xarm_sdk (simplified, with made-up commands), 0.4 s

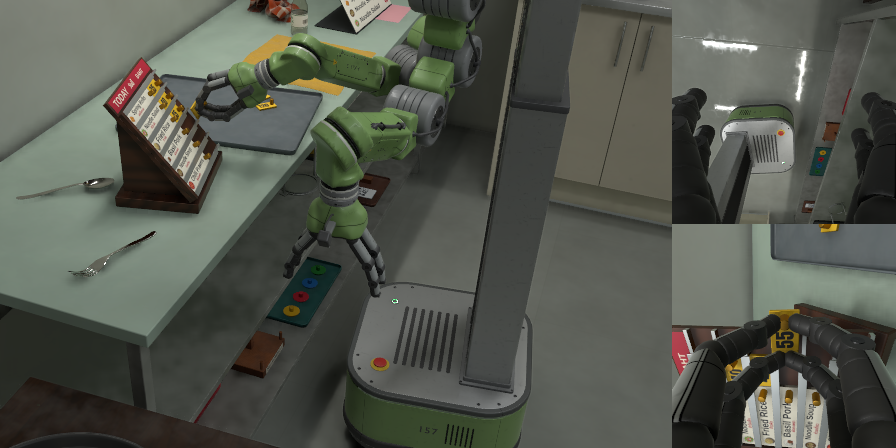R 570 123 129, 85 3 -53, -53 -7 -85, 4, tips 18 -9 147, 18 11 147, -18 6 145, -18 -5 146. L 186 583 90, 0 0 -100, 100 -8 0, 126, tips 18 74 147, 18 -74 147, -18 -74 147, -18 74 147. Base. Camera -12 1671 927, 15 -82 -56, -98 -21 4
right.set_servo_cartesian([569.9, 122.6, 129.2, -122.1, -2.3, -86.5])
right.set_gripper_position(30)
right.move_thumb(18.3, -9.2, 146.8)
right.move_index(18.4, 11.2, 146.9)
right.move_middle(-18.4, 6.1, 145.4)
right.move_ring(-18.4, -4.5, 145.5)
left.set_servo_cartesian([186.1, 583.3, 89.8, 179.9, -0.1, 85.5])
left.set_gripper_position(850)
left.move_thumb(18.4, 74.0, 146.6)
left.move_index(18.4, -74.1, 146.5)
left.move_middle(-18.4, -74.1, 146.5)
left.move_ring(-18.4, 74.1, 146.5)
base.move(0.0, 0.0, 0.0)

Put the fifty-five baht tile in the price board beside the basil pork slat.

right.set_servo_cartesian([576.2, 123.8, 123.0, -121.6, -2.8, -87.5])
right.set_gripper_position(0)
right.move_thumb(18.3, 3.5, 141.0)
right.move_index(19.4, -8.8, 137.9)
right.move_middle(-18.4, -9.7, 137.6)
right.move_ring(-18.4, 11.2, 136.8)
left.set_servo_cartesian([186.0, 583.3, 89.8, 179.9, -0.1, 85.5])
base.move(0.2, 0.1, 0.0)
